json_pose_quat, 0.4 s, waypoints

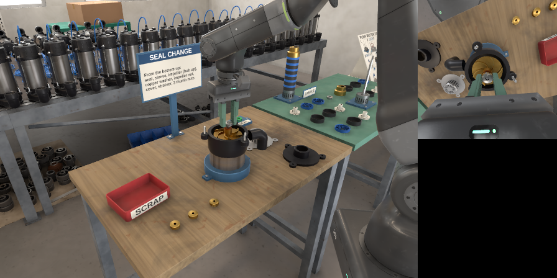R 460 -277 165, 0 0 -100, 83 55 0, 24. Camera 400 492 534, 13 -86 -49, -99 -15 -1
{"arm": {"position": [0.460, -0.277, 0.165], "rotation": [0.001, 0.473, 0.881, 0.000], "gripper": 0.024}}

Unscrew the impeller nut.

{"arm": {"rotation": [0.000, 0.503, 0.864, 0.000], "gripper": 0.034}}
